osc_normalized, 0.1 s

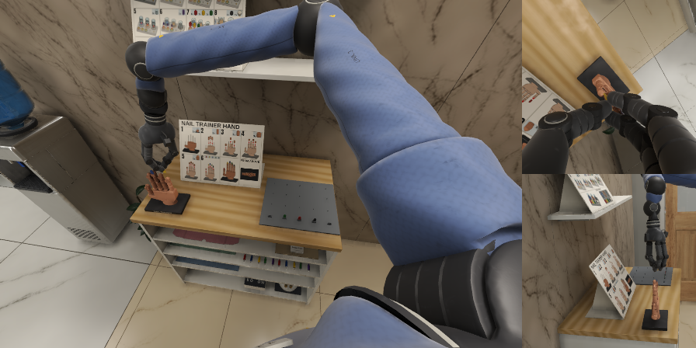R 810 44 248, 4 21 -98, -23 95 20, 0, tips 0 -7 176, 15 7 178, -15 5 177. Head -26 43. Camera 133 -40 745, 65 -31 -69, -43 -90 0

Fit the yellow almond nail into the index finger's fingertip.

[0.077, 0.109, 0.019, 0.000, 0.000, 0.000, 1.00, 0.000, 0.000, 0.000, 0.000, 0.000, 0.000, 0.000, -0.007, -0.004, 0.000, 0.000]
